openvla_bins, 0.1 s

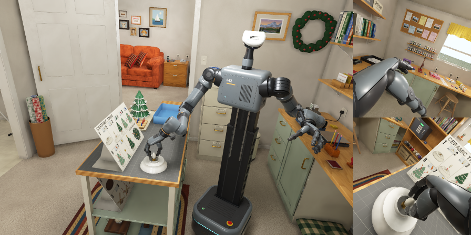R -136 219 1338, -5 91 42, -99 1 -14, 27, tips 17 25 123, 26 69 124, 6 69 125, -14 68 121. L 578 114 1038, -77 58 -26, -44 -18 88, 96, tips 17 13 122, 29 -106 123, 6 -107 125, -18 -107 121. Base. Camera 836, 5 -91 -41

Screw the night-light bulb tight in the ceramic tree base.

127 128 128 130 92 112 73 128 128 128 128 128 128 128 128 128 128 128 128 128 128 128 128 128 128 255 128 128 128 128 128 128 128 128 128 128 128 128 128 128 128
